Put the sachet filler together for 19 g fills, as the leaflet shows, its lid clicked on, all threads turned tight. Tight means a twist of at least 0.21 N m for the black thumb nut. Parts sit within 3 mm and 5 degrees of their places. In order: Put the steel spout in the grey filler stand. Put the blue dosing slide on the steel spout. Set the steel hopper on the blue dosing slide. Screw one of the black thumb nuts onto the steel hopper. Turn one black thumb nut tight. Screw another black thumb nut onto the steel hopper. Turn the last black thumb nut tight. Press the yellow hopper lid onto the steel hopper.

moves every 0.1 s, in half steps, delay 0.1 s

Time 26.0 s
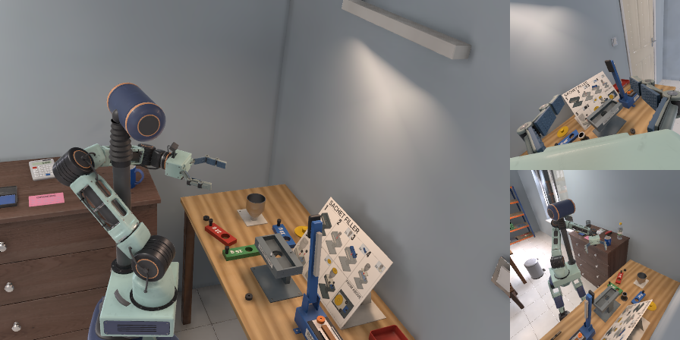C528 R492720643596507472472505404138e385691588

hold
B500502503
B501508510
B501515520
B501522530
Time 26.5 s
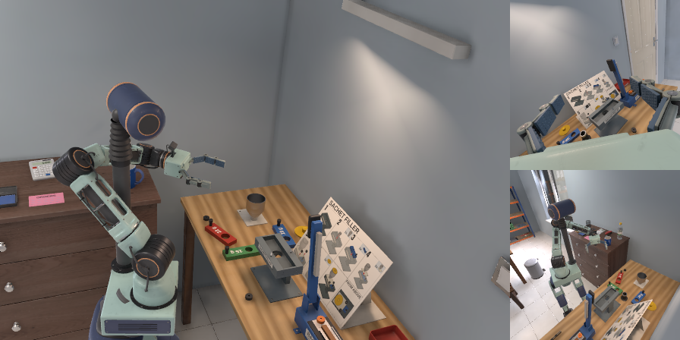C528 R490720646596507474474505404138e385691588

B501527537
B502530541
B502532543
B501532543
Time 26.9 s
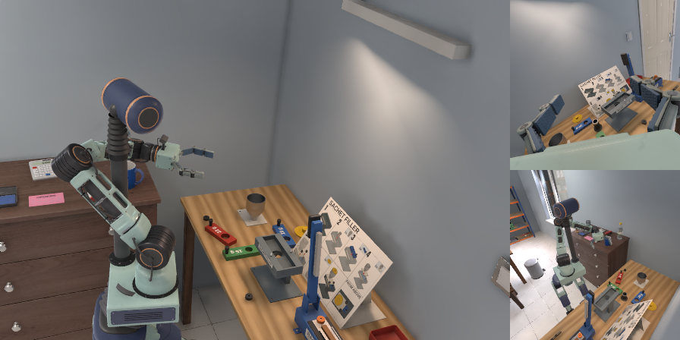C528 R480720663599507485485505401138e382691593

B501529539
B501524534
B501518525
B501511516
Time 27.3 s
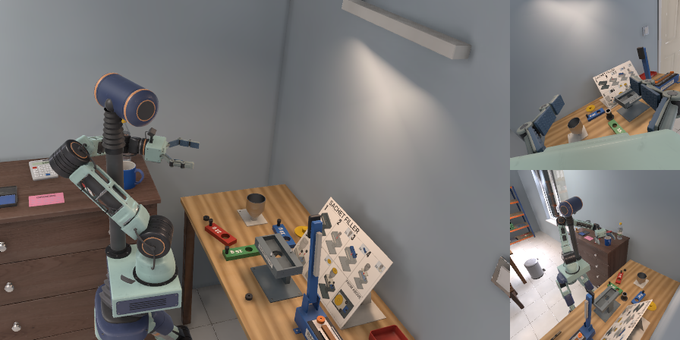C528 R468721680600507496496505400138e378691599

hold
hold
hold
hold
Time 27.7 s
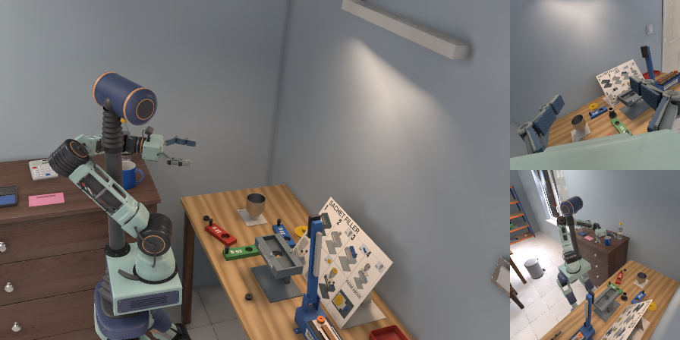C528 R466720682600507498498505400138e378691600

hold
R445488510504484494500
R387478518508468490500
R356472511512460488500
R358470503512458488500
